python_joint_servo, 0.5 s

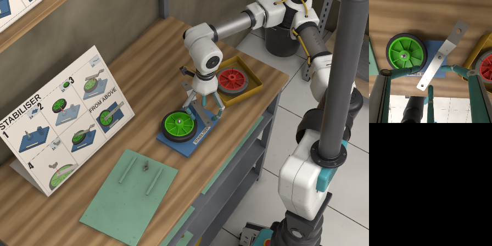R joints 102 49 -91 113 -86 91 3, 465 -141 877, 0 0 -100, -49 -87 0, 64, tips 0 -39 199, 33 19 199, -33 19 199. Torso joints 251. Camera -55 761 2287, 32 -48 -82, -83 -55 0
arm.servo_j([1.786, 0.855, -1.591, 1.967, -1.506, 1.590, 0.052])
arm.gripper.move(0.064)
arm.move_thumb(0.000, -0.039, 0.199)
arm.move_index(0.033, 0.019, 0.199)
arm.move_middle(-0.033, 0.019, 0.199)
torso.move(0.251)

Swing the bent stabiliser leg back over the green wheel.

arm.servo_j([1.782, 0.853, -1.593, 1.966, -1.507, 1.589, 0.054])
arm.gripper.move(0.062)
arm.move_thumb(0.000, -0.035, 0.199)
arm.move_index(0.030, 0.018, 0.199)
arm.move_middle(-0.030, 0.017, 0.199)
